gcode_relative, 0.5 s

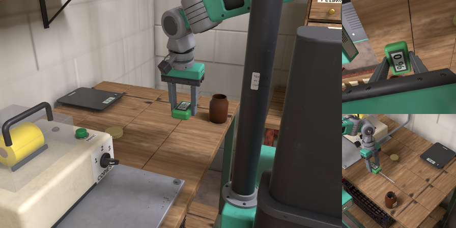R 157 373 117, 17 1 -98, -1 100 0, 51. Camera -630 98 503, 83 34 -44, 37 -93 0

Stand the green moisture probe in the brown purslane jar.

G91 G1 X15.6 Y-6.8 Z32.7 A0.1 B3.1 C-20.0 S41.6
